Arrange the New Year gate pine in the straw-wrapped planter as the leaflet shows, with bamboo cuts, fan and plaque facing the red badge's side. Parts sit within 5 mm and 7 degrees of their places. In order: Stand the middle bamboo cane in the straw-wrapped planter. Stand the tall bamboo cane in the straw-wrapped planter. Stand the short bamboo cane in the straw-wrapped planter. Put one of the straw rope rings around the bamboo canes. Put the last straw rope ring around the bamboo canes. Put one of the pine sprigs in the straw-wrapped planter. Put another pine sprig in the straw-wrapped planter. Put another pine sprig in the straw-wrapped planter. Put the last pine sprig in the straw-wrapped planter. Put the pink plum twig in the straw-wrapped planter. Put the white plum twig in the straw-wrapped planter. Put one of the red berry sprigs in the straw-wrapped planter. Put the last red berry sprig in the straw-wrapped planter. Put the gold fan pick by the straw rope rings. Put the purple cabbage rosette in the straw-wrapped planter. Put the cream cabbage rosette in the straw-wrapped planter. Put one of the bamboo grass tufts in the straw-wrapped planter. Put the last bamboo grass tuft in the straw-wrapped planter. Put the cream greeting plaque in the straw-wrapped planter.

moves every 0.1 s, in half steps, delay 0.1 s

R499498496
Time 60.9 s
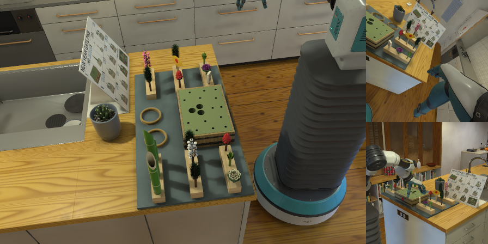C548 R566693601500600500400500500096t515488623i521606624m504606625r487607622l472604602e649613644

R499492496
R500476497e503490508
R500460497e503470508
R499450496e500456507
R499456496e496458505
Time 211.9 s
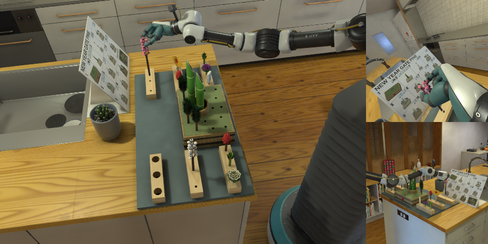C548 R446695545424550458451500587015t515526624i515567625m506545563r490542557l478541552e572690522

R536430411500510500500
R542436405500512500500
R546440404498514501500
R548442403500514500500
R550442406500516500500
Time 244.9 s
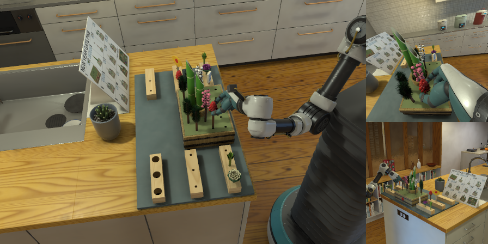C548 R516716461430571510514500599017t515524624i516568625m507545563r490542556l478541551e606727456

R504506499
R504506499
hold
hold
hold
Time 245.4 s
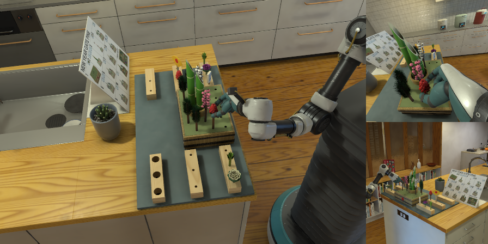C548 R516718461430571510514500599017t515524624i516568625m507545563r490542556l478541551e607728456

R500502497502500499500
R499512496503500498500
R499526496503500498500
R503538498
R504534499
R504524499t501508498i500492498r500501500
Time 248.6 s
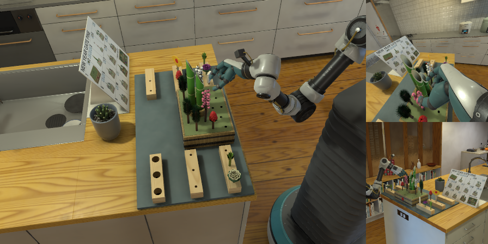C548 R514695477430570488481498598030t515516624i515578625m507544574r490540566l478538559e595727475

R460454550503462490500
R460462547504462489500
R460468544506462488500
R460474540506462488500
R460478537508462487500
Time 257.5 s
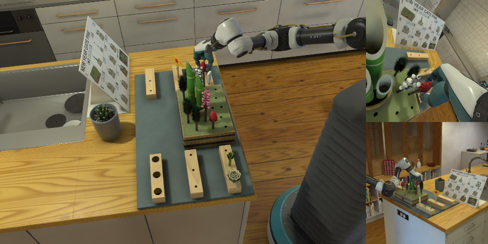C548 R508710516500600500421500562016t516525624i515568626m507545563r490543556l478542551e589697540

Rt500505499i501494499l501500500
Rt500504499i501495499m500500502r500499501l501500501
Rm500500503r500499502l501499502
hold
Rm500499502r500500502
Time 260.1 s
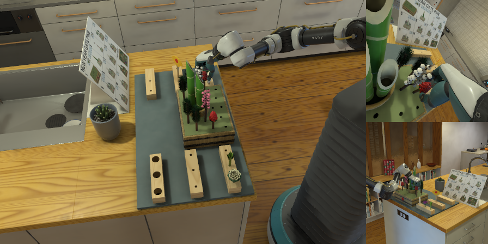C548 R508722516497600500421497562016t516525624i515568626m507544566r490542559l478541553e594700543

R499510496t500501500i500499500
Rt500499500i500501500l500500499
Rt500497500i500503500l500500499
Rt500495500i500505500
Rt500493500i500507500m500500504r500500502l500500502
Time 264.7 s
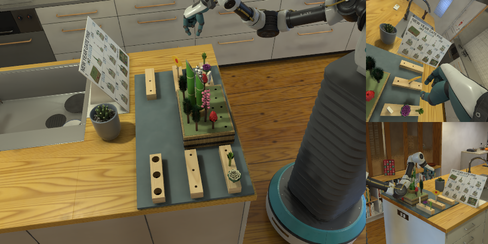C548 R499691551499600496402500519010t515529625i515564625m506543575r490540566l478539560e580696566

B482477500
B484480500
B488484501
B491489500
B494494500
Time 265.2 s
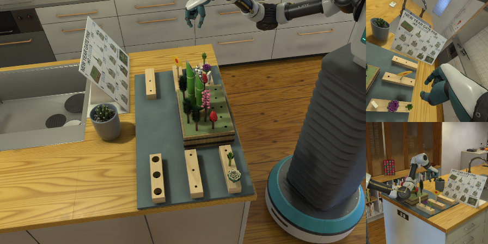C548 R500691565499600496402500519010t515529625i515564625m506543575r490540566l478539560e581696581

hold
hold
hold
hold
hold
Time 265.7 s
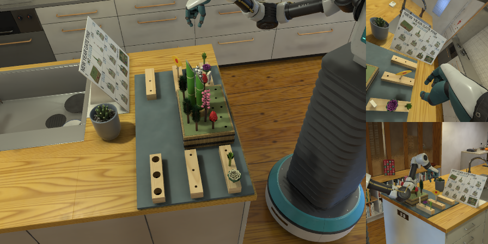C548 R500691566499600496402500519010t515529625i515564625m506543575r490540566l478539560e582696583

hold
hold
hold
hold
hold
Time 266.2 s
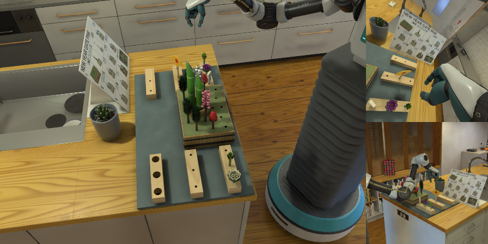C548 R500691566499600496402500519010t515529625i515564625m506543575r490540566l478539560e582696583

hold
R486508488500486500500
R469522475500472500500
R456536463500464500500
R449542461498464501500
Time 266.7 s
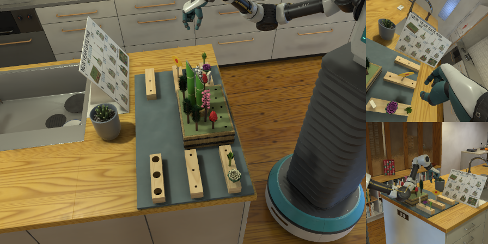C548 R496694563500600496400501507010t515529625i515564625m506543575r490540566l478539560e581696581

R445546459498466501500
R446548460498466501500
R451548464497464502500
R459546471497464502500
R470540480498466501500
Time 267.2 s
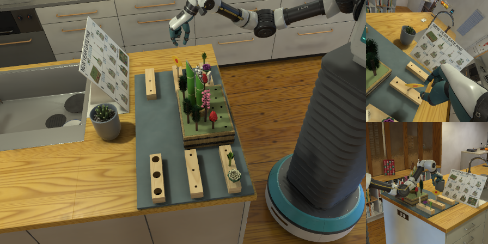C548 R482707554502600494403501476010t515529625i515564625m506543575r490540566l478539560e576695568

R479534485498466501500
R488526491498466501500
R496518495498470501500
R500508497498482501500
hold
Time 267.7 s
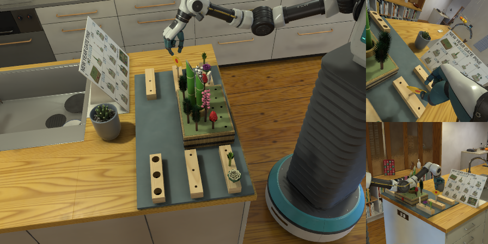C548 R478715551504600494414500450010t515529625i515564625m506543575r490540566l478539560e573689563

R504496499501498502500
hold
hold
R504508499
R504520499
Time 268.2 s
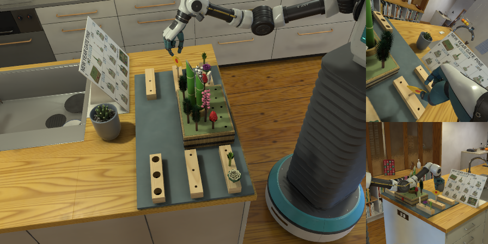C548 R478716551503600494415500448010t515529625i515564625m506543575r490540566l478539560e572689563

R506528501500502500500
R506528501
R504524499
R504518499
R504510499
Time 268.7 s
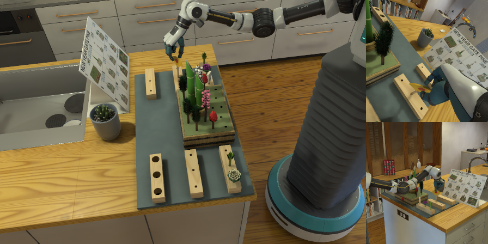C548 R478723551503600494414500449010t515529625i515564625m506543575r490540566l478539560e574692563

hold
hold
Rt500506500i500495500
hold
Rt500506500i501495500
Rt500506500i501494500
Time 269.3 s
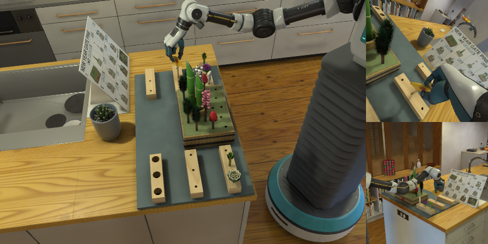C548 R478724551504600494414500449004t515533625i515561626m506543575r490540566l478539560e574692563

Rt500505500
Rt500505500i500495500
Rt500505500i501494500
Rt500503499i500496499l501500499
Rt500508497i501492497m500500498r500500498l501500498
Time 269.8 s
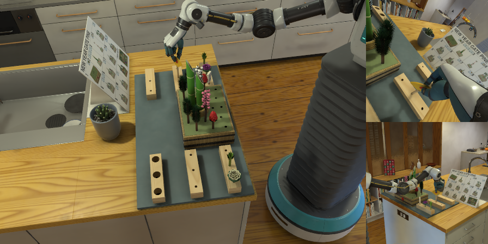C548 R478724551503600494414500449000t515539625i516555626m506543575r490540566l478539560e574692563

Rt501513494i502488494m500500497r500500497l501500497
Rm500500497
Rt501514495i502487495m500500497r500500497l501500497
Rm500500497r500500497
Rm500500497l500500498
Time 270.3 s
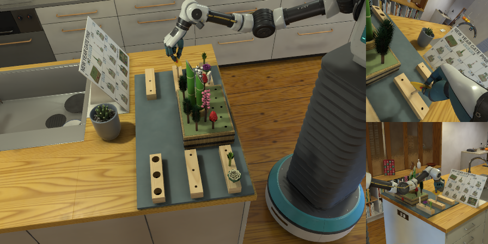C548 R478724551504600494414500449000t515540624i516554625m506544571r490540563l479539557e574692563

Rt502513496m500500497r500500497l500500498
hold
Rm500500497r500500497l500501498
hold
R507494500m500500497r500501498l500501498
R508494501
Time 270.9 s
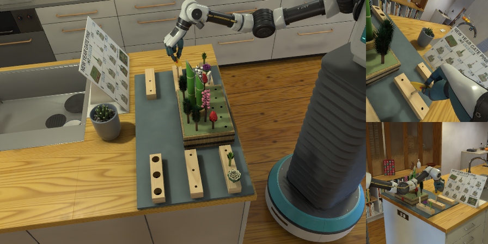C548 R478724551504600494414500449000t515540624i516554625m506544566r490540559l479540553e574692563

Rm500501497l500501498
Rt502513495r499501499
hold
hold
R504470499r500502499l500501500
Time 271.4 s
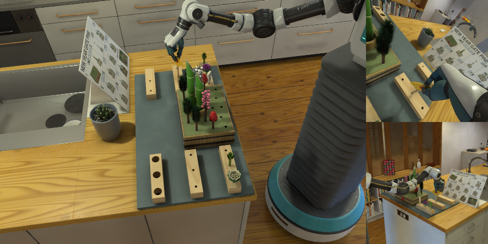C548 R478724551503600494414500449000t515540624i516554625m506545563r490541557l478541551e574693564

R504446499
R504430499
R506432498
R508438497
R513446491500502500500
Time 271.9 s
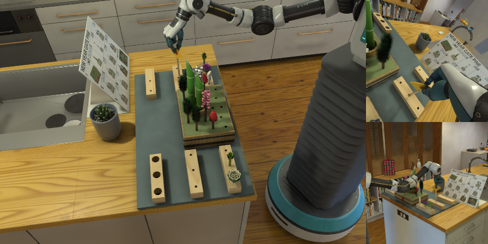C548 R478711551503600494414500449000t515540624i516554625m506545563r490543556l478542551e572689563

R534442475500506500500
R556432461500508500500
R575434450500510500500
R585446443499510498500
R593464437499510498500
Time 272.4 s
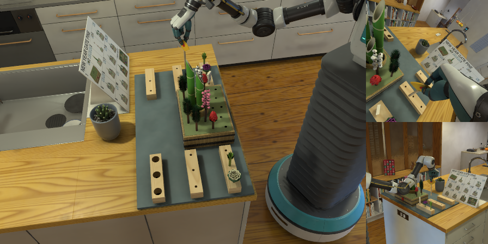C548 R489697543502600494411499454000t515540624i516554625m506545563r490543556l478542551e574692565

R594478436499510498500
R590494434500510497500
R585508427500512497500
R574518415499514498500
R559522405499518498500
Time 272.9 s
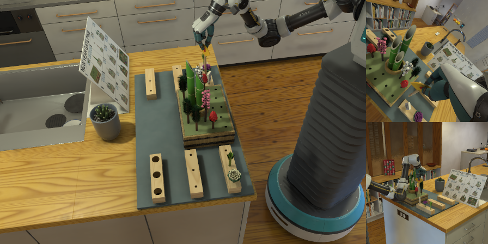C548 R511695527502600494407500463000t515540624i516554625m506545563r490543556l478542551e580704562

R535516395499524498500
R517506388500528497500
R501496387502532499500
R491490390503532500500
R490492413503526500500
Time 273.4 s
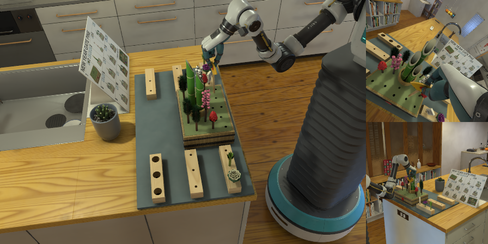C548 R516698501501600492401500486000t515540624i516554625m506545563r490543556l478542551e587710527

R492498439501520502500
R495506466
R498508484500506500500
R500512493
R502516496
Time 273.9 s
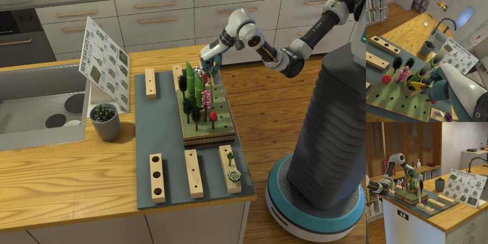C548 R514699490501600493400501498000t515540624i516554625m506545563r490543556l478542551e591706512

R505512496
hold
hold
hold
R504510499
R506522501
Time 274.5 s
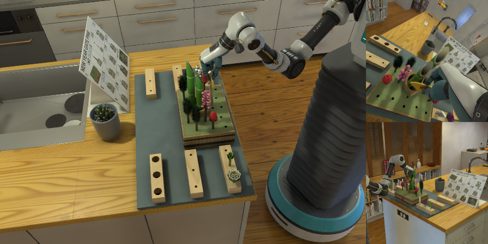C548 R514701489501600493400500498000t515540624i516554625m506545563r490543556l478542551e593707512

R507522500
R504512499
R503506498
R502504499
R504502499
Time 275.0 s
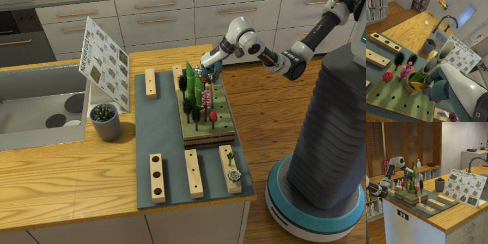C548 R514706489501600493400500498000t515540624i516554625m506545563r490543556l478542551e594710513

hold
hold
hold
R509504498499500506500
R514512499500500510500
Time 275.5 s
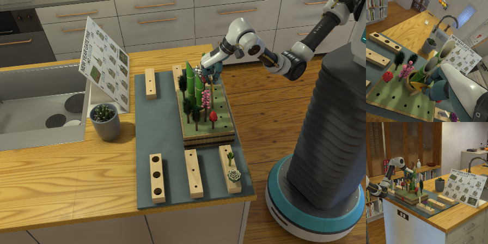C548 R514707489500600493400500498000t515540624i516554625m506545563r490543556l478542551e595710513

R516528501500500510500
R508536501
R504536499
R502524499t502510497i502490496
R502510499t501503499i501496499
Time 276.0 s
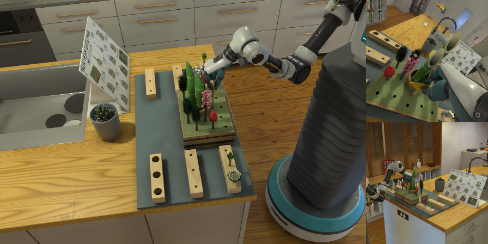C548 R516715489495600493400495498000t515540624i516554625m506545563r490543556l478542551e601717514

Rt500499500i500501500
Rt500497500i499503500
R504498499t500495500i499505500
Rt500494500i499506500m500499505r500498503l501498503
Rm500499504r500497504l500499503
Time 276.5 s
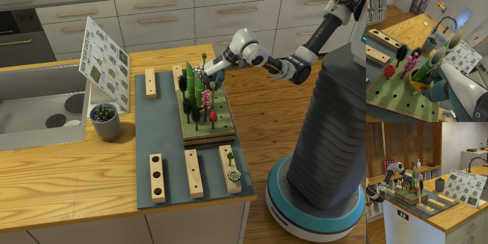C548 R516716489495600493400495498000t515536624i516558626m506545563r490543556l478542551e601718515

Ri500502500m500499508r500498506l500499504
Rl500499502
Rm500501504l501498504
Rm500500502r500500502
Rm500500502r500500502l501499504
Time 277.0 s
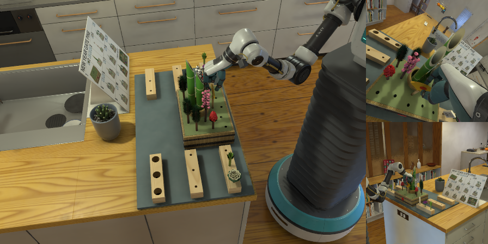C548 R516716489495600493400495498005t515533625i516561626m506544571r490540562l478539556e601718515

Rm500500502r500500502l500500502
Rm500500502r500500502
R504482505r500500502l500500501
R502460516
R502446523
R506450525497496500500
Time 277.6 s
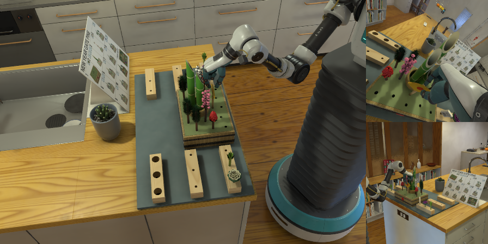C548 R516711491495600493400495498005t515533625i516561626m506543574r490540566l479539560e600717515

R510460534496488498500
R516464553493476498500
R518476571495468496500
R514492589499464496500
R501512599502466496500
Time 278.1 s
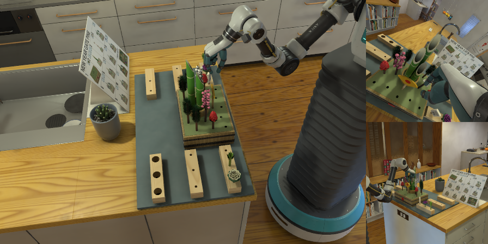C548 R518703504498599489402496482005t515533625i516561626m506543574r490540566l479539560e592716528

R490526602503468498500
R481534596502470496500
R476538589499472496500
R480528567496480495500
R490512534
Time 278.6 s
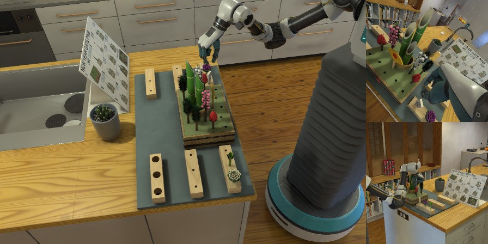C548 R514711528504600491410500457005t515533625i516561626m506543574r490540566l479539560e589713570

hold
hold
hold
hold
hold
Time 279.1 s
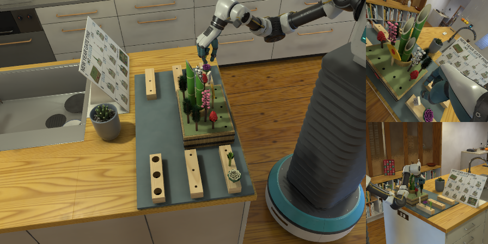C548 R513712530505599490411500455005t515533625i516561626m506543574r490540566l479539560e590710578

R501498502
R500500500
hold
hold
hold
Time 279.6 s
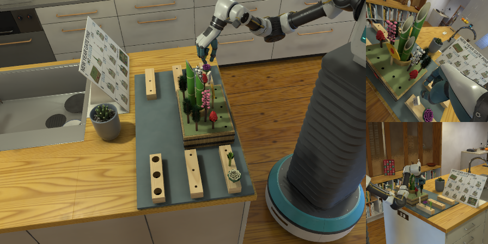C548 R513713530505599490411500455005t515533625i516561626m506543574r490540566l479539560e590710578

Ri500502500m500500501
Rt500491501i500512502m499501507
Rt499475502i500525502m498512532
Rt500463500i503535500m498539547
Rt500464497i505531497m499553542
Rt501476496i506522496m502550520
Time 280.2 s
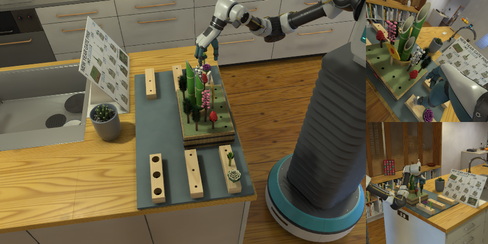C548 R513713530505599490411500455057t515505626i517590627m504564615r490540566l479539560e590710578

Ri506511498m502530504
Rm502514499
Rt500499500
Rm500502500
hold
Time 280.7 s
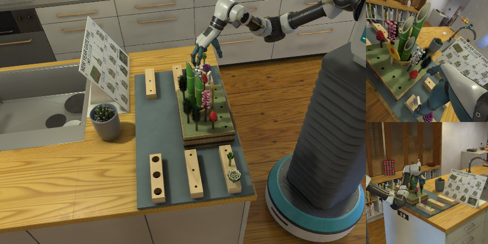C548 R513713530505599490411500455096t515487623i524604625m507606625r490540566l479539560e590710578

hold
R500516530501488502500t500510501i500489500m500488500
R498536561501478502500t500512501i500488500
R496550585501472502500t500513501i500489500m500488500
R496552590497472500500t500512500i500489500m500488500
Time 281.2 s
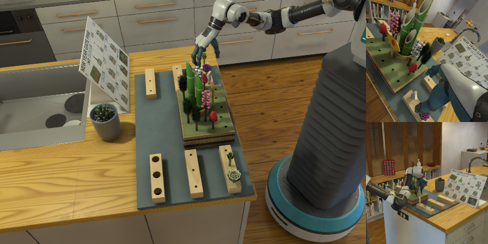C548 R512718538506599492416500446082t515498624i524593625m506596625r490540566l479539560e592707588

R497554580496474498500t500506500i500494500m500489500
R497554567496476498500t500506500i500495500m500495500
R498544541496484498500t500502500i500500499
R499532523496490498500t500507500i500497500m500499500r500500499l500500499
R502514509t500503500i500498500m500498500r500499500l501500500
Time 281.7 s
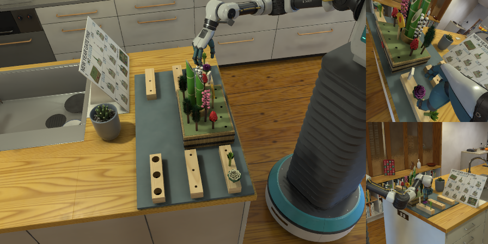C548 R511731555509599490427500431064t515507624i524586625m506586625r490540566l479539560e597694605

R502504503500498500500t500504500i500497501m500497500r500500499l500500499
Rt500499500i500500501m500499500r500500501l501500500
Ri500501500
Rt500499500i500501500
hold
R502496496
R504496495
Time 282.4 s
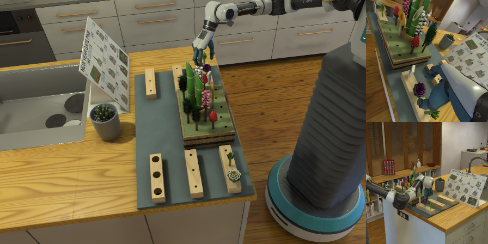C548 R511733555510599490429500430059t515510624i524584626m506584625r490540566l479539559e598694606

Ri500499500
R503496498
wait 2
R502508499
R502522499
R503530498
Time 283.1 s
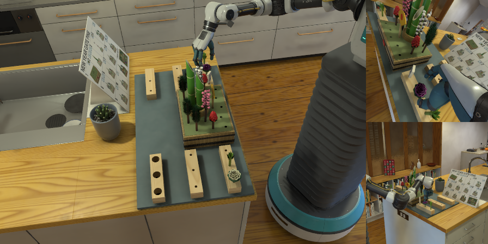C548 R511734555510599490428500430059t515510624i524584626m506584625r490540566l479539559e598695605

R503528498
R502524499
R502520499
R503512498
hold
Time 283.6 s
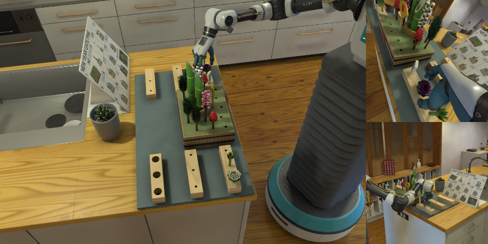C548 R511741555510599489429500430059t515510624i524584626m506584625r490540566l479539559e599699603

hold
Rt500506500i500495500m500494500
Rt500512500i500489500m500488500
Rt500512500i500489500m500488500
Rt500510500m500493500
R502496499t500502499i500498499m500499499r500500499
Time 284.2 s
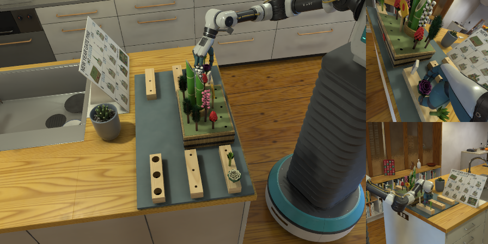C548 R511741555510599490429500430041t515519625i524575626m506574625r490540566l479539559e599699603

Rt500504499r500500497l500500498
Rt500506499i499495499m500497499l500500497
Rr500500497
Rr500500497l500500497
Ri500496500r500500497
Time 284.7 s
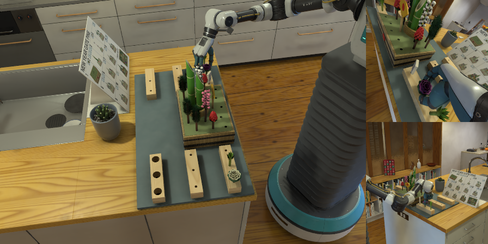C548 R511741555510599490428500430039t515519624i524574625m506573625r490540563l479539557e599699603

Rt501507499l500501498
Rr500501498
R502482499
R502456499
R502434499
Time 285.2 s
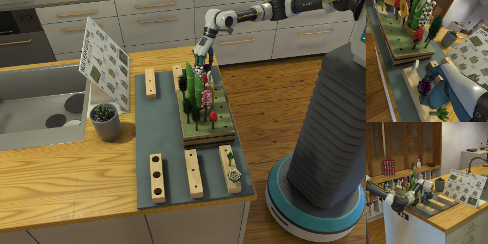C548 R511741555510599490428500430039t515519624i524574626m506573625r490541560l479540554e599699603

R503428498
R501432494502504499500
R496440488502510499500
R489442478500520500500
R480434465500530500500
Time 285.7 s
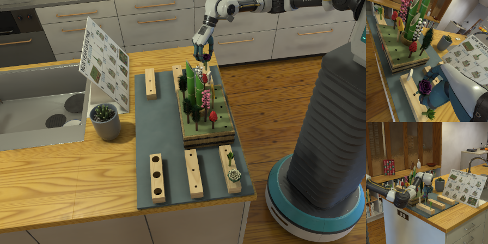C548 R511725554510599490426500432039t515519624i524574626m506573625r490541560l479540554e596692606

R474426455500536500500
R472422449500540500500
R472426446500540500500
R472426446501540502500
R473428443501540502500
